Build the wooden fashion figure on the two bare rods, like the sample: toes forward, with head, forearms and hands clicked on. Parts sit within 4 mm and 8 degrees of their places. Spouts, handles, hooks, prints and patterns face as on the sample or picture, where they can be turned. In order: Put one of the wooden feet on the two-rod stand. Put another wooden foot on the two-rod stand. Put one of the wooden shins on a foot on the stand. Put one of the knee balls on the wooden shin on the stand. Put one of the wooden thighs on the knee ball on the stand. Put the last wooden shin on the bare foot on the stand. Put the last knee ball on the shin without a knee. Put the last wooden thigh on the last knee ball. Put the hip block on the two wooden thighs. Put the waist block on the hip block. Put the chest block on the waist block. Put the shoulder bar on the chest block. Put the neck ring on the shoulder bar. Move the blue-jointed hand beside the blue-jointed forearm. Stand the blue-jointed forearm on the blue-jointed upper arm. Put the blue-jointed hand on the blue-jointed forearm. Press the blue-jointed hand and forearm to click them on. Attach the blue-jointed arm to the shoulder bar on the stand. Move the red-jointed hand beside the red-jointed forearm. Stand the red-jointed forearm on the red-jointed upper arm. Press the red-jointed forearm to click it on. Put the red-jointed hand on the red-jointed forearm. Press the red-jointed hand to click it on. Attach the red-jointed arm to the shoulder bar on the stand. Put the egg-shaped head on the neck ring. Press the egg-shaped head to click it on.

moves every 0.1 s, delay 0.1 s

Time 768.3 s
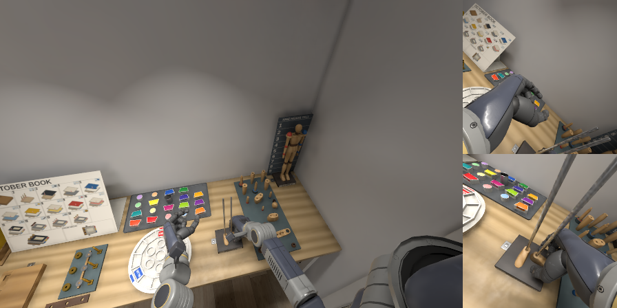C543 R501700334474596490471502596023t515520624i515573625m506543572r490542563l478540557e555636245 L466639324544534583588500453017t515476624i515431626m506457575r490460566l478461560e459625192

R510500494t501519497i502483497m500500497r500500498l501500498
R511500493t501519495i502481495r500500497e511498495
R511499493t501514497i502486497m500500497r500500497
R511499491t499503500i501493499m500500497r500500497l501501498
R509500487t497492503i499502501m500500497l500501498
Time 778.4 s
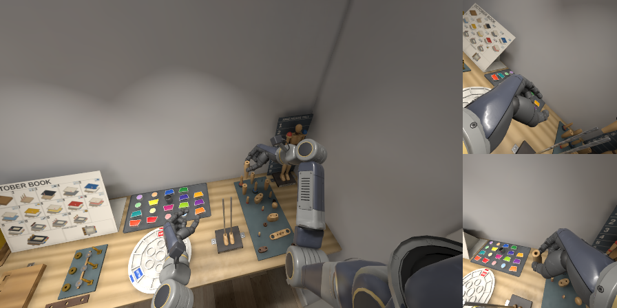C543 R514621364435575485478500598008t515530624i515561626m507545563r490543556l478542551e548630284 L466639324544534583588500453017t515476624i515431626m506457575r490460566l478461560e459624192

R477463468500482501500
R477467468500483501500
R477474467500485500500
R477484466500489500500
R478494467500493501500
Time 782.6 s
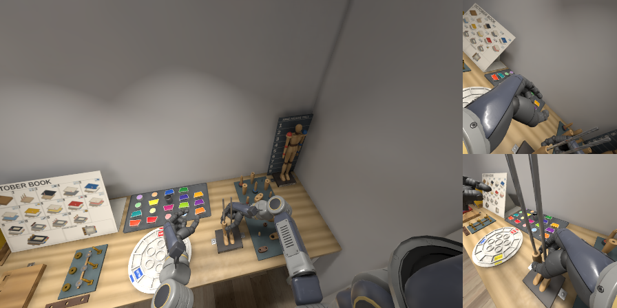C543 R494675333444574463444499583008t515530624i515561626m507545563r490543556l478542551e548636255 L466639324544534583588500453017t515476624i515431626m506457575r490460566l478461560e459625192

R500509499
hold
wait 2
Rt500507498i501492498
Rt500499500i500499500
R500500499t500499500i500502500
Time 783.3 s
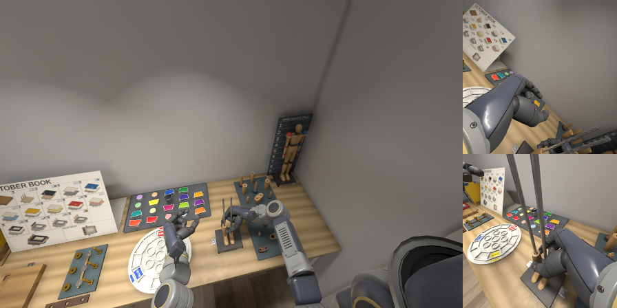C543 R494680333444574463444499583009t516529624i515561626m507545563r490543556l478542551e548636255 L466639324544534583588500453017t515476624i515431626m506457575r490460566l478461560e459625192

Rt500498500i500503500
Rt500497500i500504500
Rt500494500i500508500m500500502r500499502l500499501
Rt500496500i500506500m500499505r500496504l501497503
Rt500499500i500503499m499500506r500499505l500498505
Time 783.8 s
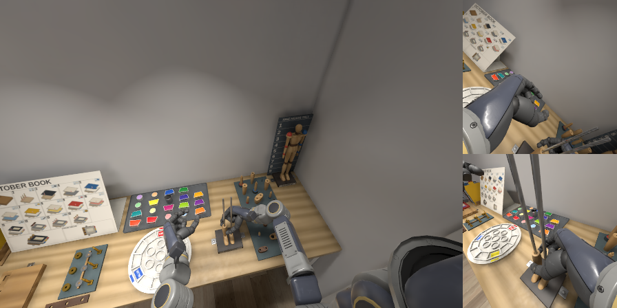C543 R494680333444574463444499583017t515524625i515568626m507545564r490543557l478541552e548636255 L466639324544534583588500453017t515476624i515431626m506457575r490460566l478461560e459625192

Rm499500506r500499503
Rm500500506r500500506l500500503
R504497501m500499504
R509494505m500500503r500499504l501500502
R518489510r500500502
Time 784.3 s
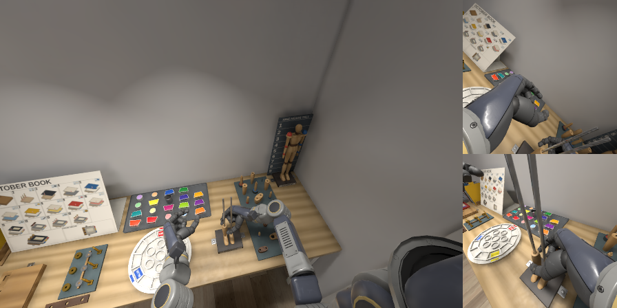C543 R495680333444574463444499583017t516524625i515570625m506543573r490540565l478539557e548636255 L466639324544534583588500453017t515476624i515431626m506457575r490460566l478461560e459625192

R529485513500502500500m500500501l501500502
R538489508500507500500l500500502
R542498496500512500500
R544504487500516500500
R545506484500518500500
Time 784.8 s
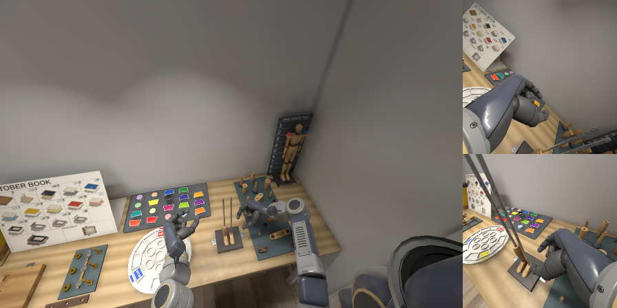C543 R513676336439574471456499590017t516524625i515570625m506543574r490540566l479539559e548636254 L466639324544534583588500453017t515476624i515431626m506457575r490460566l478461560e458625191

R544508484500518500500
R544508485500517499500
R544508486500517500500
R544508486500518500500
R543507485500518500500
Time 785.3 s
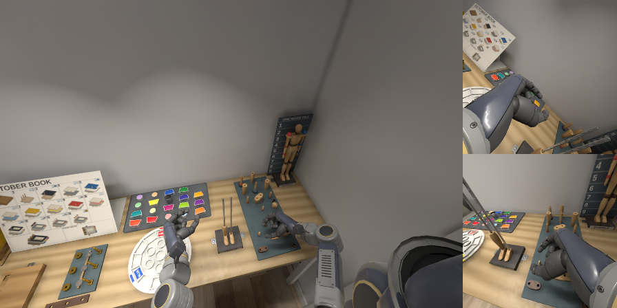C543 R538680329433574493488499599017t516524625i515570625m506543574r490540566l478539560e545635239 L466639324544534583588500453017t515476624i515431626m506457575r490460566l478461560e458625192

R543507485500518500500
R543507485499518500500
R543508485499517500500
R543508485500517499500
R543508485500518499500
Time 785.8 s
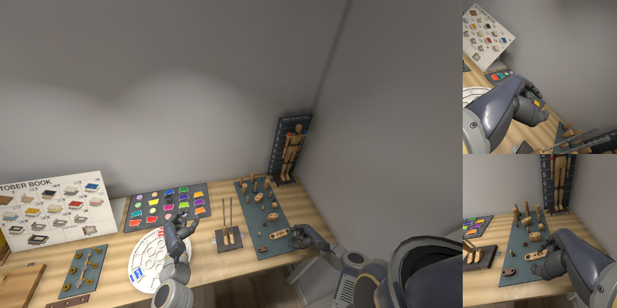C543 R562684322434574515522500598017t516524625i515570625m506543574r490540566l478539560e541633234 L466639324544534583588500453017t515476624i515431626m506457575r490460566l478461560e458625192

R537510488500517500500
R526516493500514500500
R512518498500510500500
R499516502
R494511503
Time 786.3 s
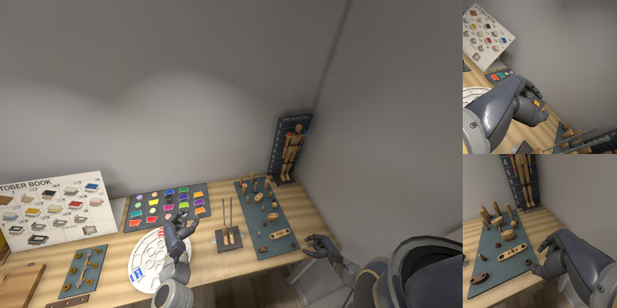C543 R576692319440574531546500589017t516524625i515570625m506543574r490540566l478539560e538633234 L466639324544534583588500453017t515476624i515431626m506457575r490460566l478461560e458625192

hold
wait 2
R499500499
hold
R500500499500501500500
hold
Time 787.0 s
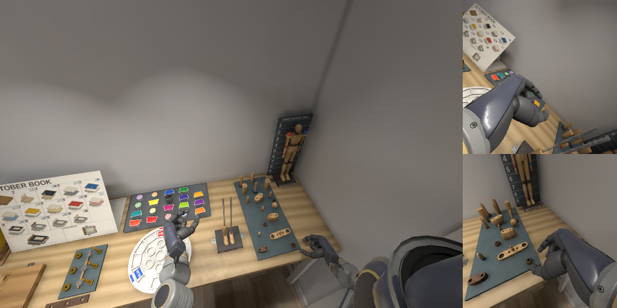C543 R574694320441574531546500589017t516524625i515570625m506543574r490540566l478539560e538633234 L466639324544534583588500453017t515476624i515431626m506457575r490460566l478461560e458625192

R500499500
R498502501
R494507504
R490512506
R487516507
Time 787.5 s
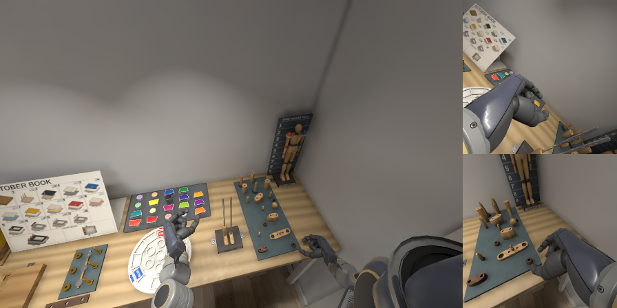C543 R573696321441574532547500588017t516524625i515570625m506543574r490540566l478539560e538633234 L466639324544534583588500453017t515476624i515431626m506457575r490460566l478461560e458625192

R487516506
R490511504
R494506502
hold
hold
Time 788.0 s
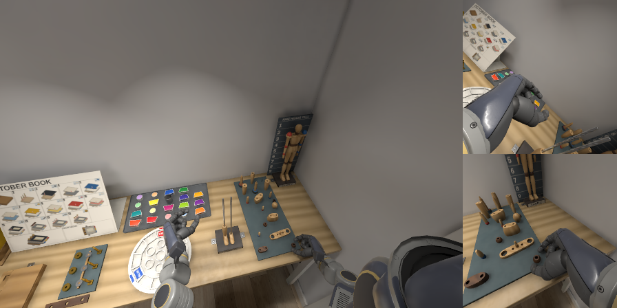C543 R568702324441574532547500588017t516524625i515570625m506543574r490540566l478539560e539633234 L466639324544534583588500453017t515476624i515431626m506457575r490460566l478461560e458625192

hold
R499500499t500506500i500496500
hold
hold
Rt499505500i499496500
Rt499504500i500496500
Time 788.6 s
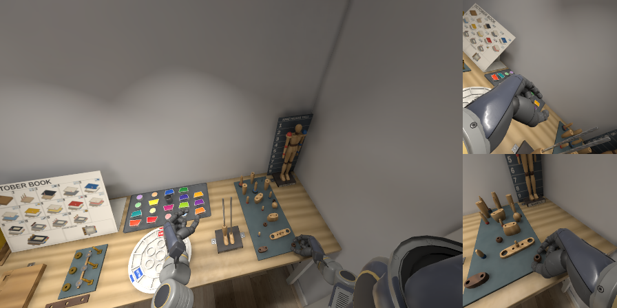C543 R568703324441574532547500588010t516530625i516566625m506543574r490540566l478539560e539633234 L466639324544534583588500453017t515476624i515431626m506457575r490460566l478461560e458625192

Rt499505500i500496500
Rt500506499i501495500
Rt500504498i500497499
Rt500508497i501493497m500500498r500500498l500500498
Ri501492497m500500497r500500497l501500497
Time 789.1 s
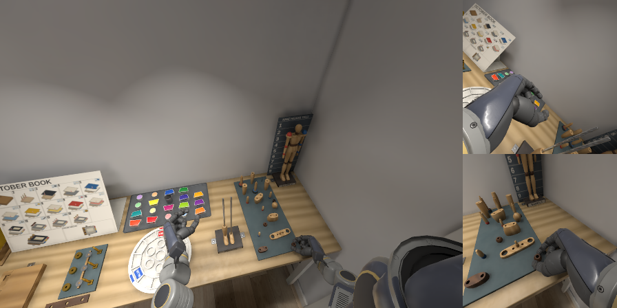C543 R568703324441574532547500588006t516533624i515563626m506543574r490540566l478539560e539633234 L466639324544534583588500453017t515476624i515431626m506457575r490460566l478461560e458625192

R500495500t500505499i500495499
R500486500m500500497r500500497l501501497
R492478503500498500500m500500497r500500497
R481473510500494500500m500500497
R469473516500491500500
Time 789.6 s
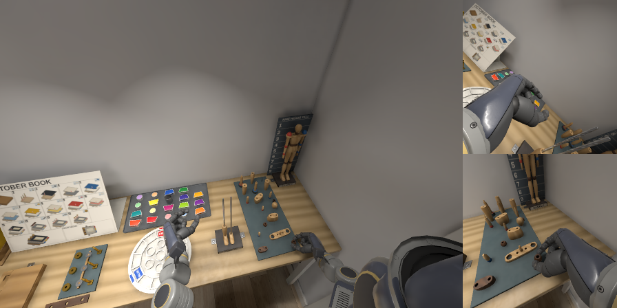C543 R565696325440574530545500589005t515533624i515563625m507544569r490540561l479540555e539633232 L466639324544534583588500453017t515476624i515431626m506457575r490460566l478461560e458625192

R461475521500489500500t501506498i501494498m500500498r500501498l500501499
R457478524500488500500t501507498i501493498m500500498l500501498
R455478524500488500500t501508498i501492498m500500497r500501498
R455477522500488500500t501509497i501491497m500500497r499501498l500500498
R455475519500487500500t501506499i501495499m500501498r499501498
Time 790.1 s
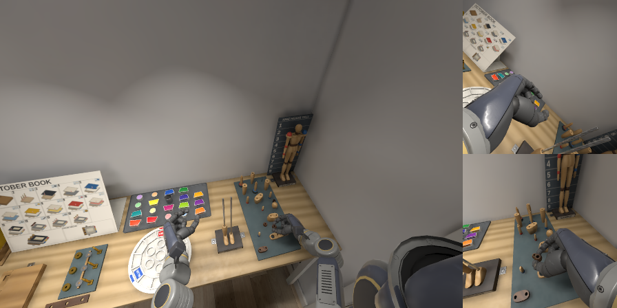C543 R543683336435575516525500597005t515533624i515563625m507544566r490541559l479541553e542633231 L466639324544534583588500453017t515476624i515431626m506457575r490460566l478461560e458625192

R456473515501487500500t501507498i501494498
R458472511501488500500t501505499i501495499
R465474507500490500500m500500501r500500501l500500501
R474479503500493500500t501504499i501496499
R479481500500494501500t501505498i501494498
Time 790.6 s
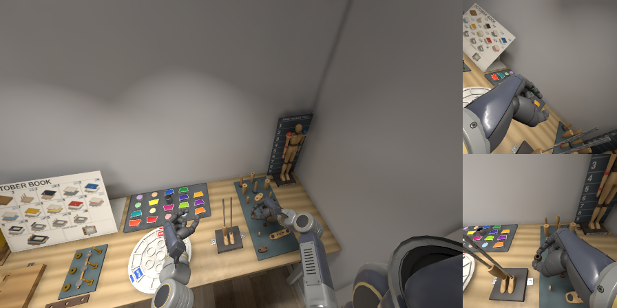C543 R522669343434575502503500600006t516533624i516563625m507545565r490542558l478541553e547635238 L466639324544534583588500453017t515476624i515431626m506457575r490460566l478461560e459625192

R480479498500493501500t500504499i500495499m500500501
R480472496500491500500r500500501l501500501
R479462495500488500500i500496499m500500501
R481454493500485500500t501505499i501495499
R486449490500483501500t501507498i501494498r500500499
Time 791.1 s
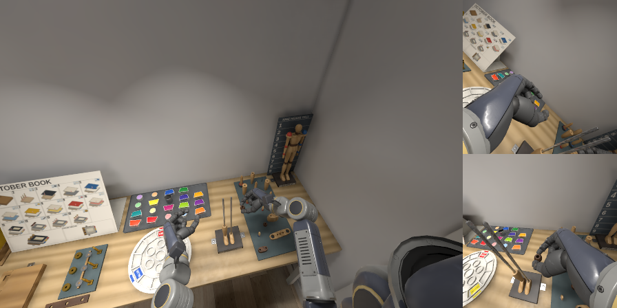C543 R510653341434575491486500599006t515533624i515563625m507544566r490542559l479541554e548636244 L466639324544534583588500453017t515476624i515431626m506457575r490460566l478461560e458625192

R492448489500483501500t501508498i501493498m500500499l500500499
R497447488500482500500i501491497m500500498r500501498l500500498
R497447488500482500500t501509497i501490497r500501498
R496448488500483501500t501511497i501489497m500501498r500501498l500501498
R487459491500485501500
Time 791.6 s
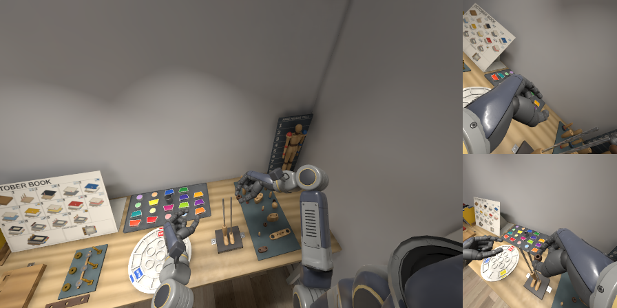C543 R507625334440575470455500589005t516533624i515562625m507544564r490543557l478541552e549636264 L466639324544534583588500453017t515476624i515431626m506457575r490460566l478461560e458625192

R473477495500490500500
R468492498500494500500t501508497i501491497r500500499
R473500500t501505499i501495499
R484503501t501504499i501496499m500499501r500500501l501499501
R494502500m500499502r500499502l501499502
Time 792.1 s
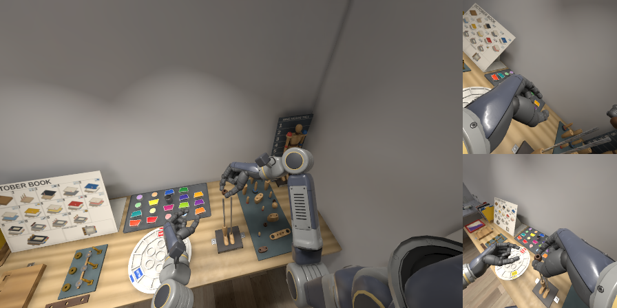C543 R494617333445575462443500582006t516533624i515563625m507545563r490543556l478542551e548633276 L466639324544534583588500453017t515476624i515431626m506457575r490460566l478461560e459625192

Rm500499503
Rr500499502
hold
hold
R501505497503501502500
R501511496506501503500
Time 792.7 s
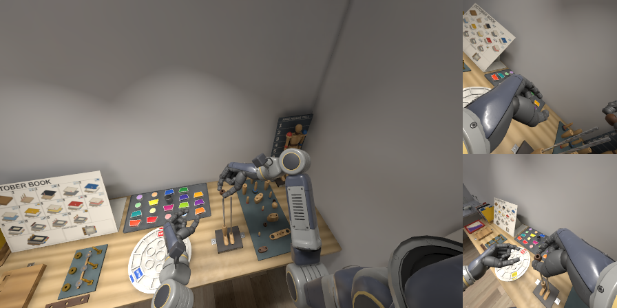C543 R494617333445574463443499583006t516533624i516563625m507544566r490542559l479541553e547633276 L466639324544534583588500453017t515476624i515431626m506457575r490460566l478461560e459625192

R501510496505500502500
R501507498502500501500
R500506499
R500507500
R500506499
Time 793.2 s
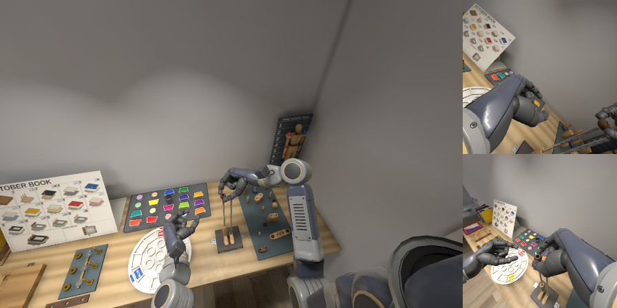C543 R494622333442575468444493583006t516533624i516563625m507544566r490542559l479541553e548635269 L466639324544534583588500453017t515476624i515431626m506457575r490460566l478461560e458625192

R500505498
Rt499505499l500500501
Rt499504499
hold
hold
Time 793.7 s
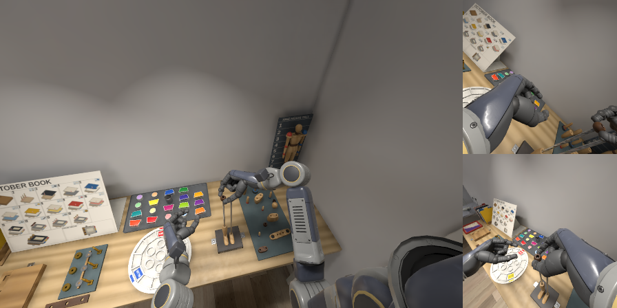C543 R494625332442575467444493583006t516533624i516563625m507544566r490542559l478541554e548635267 L466639324544534583588500453017t515476624i515431626m506457575r490460566l478461560e459625192

R500507499
R500515499
R500526499
R500536500
R500543499
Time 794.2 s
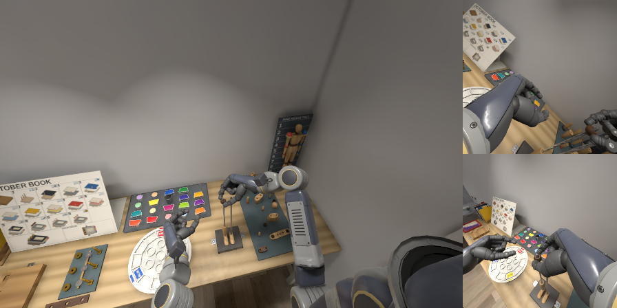C543 R494631332442575467444493583006t516533625i516563625m507544566r490542559l478541554e548636263 L466639324544534583588500453017t515476624i515431626m506457575r490460566l478461560e459625192

R500546499t500506498i500495498
R500547499
R500546499t501507498i500495498r500500499l500500499
R500544499t501508498i501494498m500500499r500501499
R500540499t501509498i501492498m500501498r500501498l500501498
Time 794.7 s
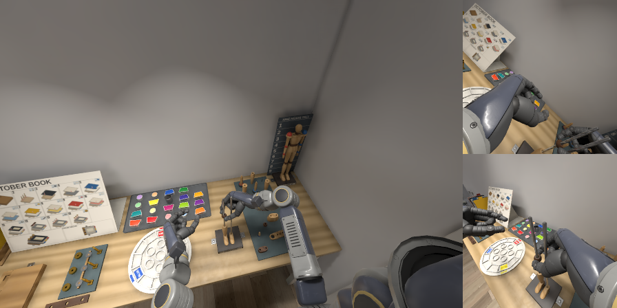C543 R494656333442574467444493583006t516533624i515562625m507544566r490542559l478541554e549636254 L466639324544534583588500453017t515476624i515431626m506457575r490460566l478461560e459625192

R500530499t501510497i501491498
R500520499t500511497i501490498m500501498r499501498
R500512499t500507498i501494498l500500499
R500507499t500504499i501497499l501500500
Rm500499502r500499501l501499501
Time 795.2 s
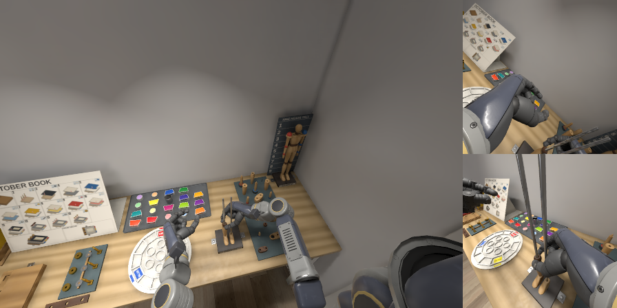C543 R494671332442575467444493583005t516533624i515562625m507545564r490543557l478542552e549636252 L466639324544534583588500453017t515476624i515431626m506457575r490460566l478461560e459625192

R500501499i500496499r500499502
Rt499506498i500494498
Rt499507498i500493498m499500500r500501500
Rt499506499i501494499m500500499r500500499
Rt500502500i500498500
Rt500499500i500501500m501500500r500499500
Rt500498500i500503500m500500501
Rt500497500i500504500
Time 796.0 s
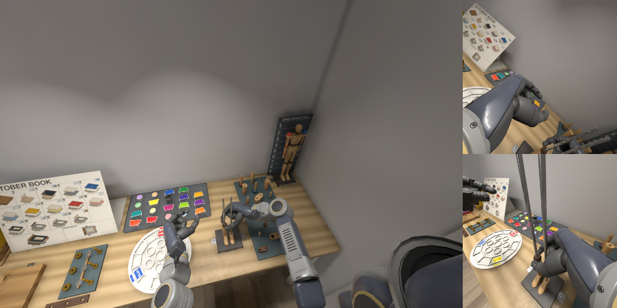C543 R494672333442575468444493583007t517532625i515563625m507544565r490542558l478541553e549636253 L466639324544534583588500453017t515476624i515431626m506457575r490460566l478461560e458625192

Rt500496500i500505500
R500499499t499491500i500507500m500500502r500499504l500500502
Ri500505500m500500506
Rt499494500m499500506l500499505
Rm499500506r500500502
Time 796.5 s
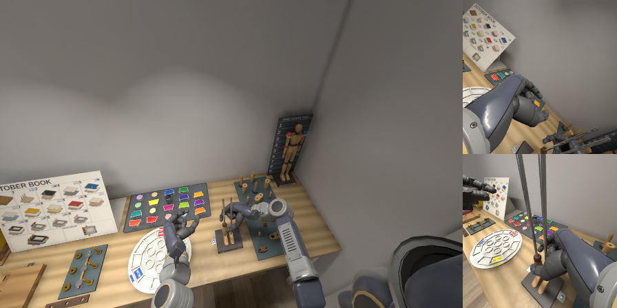C543 R494672332442575467444493583020t516523625i515571625m507544569r490541561l478541554e549636252 L466639324544534583588500453017t515476624i515431626m506457575r490460566l478461560e459625192

R501499500t499499500i500501500r500500502l501499504
R506495502r500500502
R513491506m500500501r500500502
R521487512500502500500r500500502
R527485517500504500500r500500502l500500501
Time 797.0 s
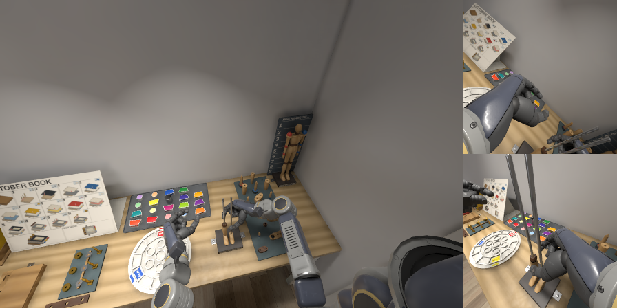C543 R498670335442575468445493583022t515521625i515573625m506544573r490540564l479539559e549636254 L466639324544534583588500453017t515476624i515431626m506457575r490460566l478461560e459625192

R523491517500509500500m500500501
R516498517499514500500
R512502515499517500500
R511503515500518500500
R510504515500517500500
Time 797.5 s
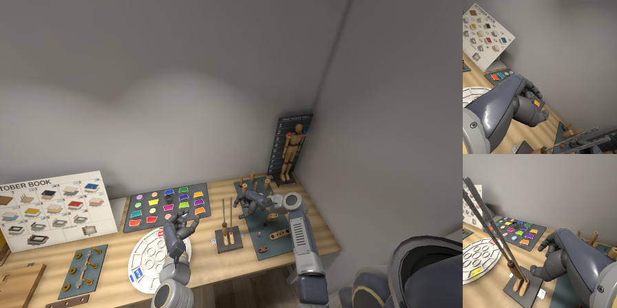C543 R508667345436574481465494594022t515521625i515573625m506544574r490540566l479539560e548636255 L466639324544534583588500453017t515476624i515431626m506457575r490460566l478461560e458625192

R509504515499517500500
R509503515499517500500
R509503515499517500500
R509503515499518500500
R509503515500518500500
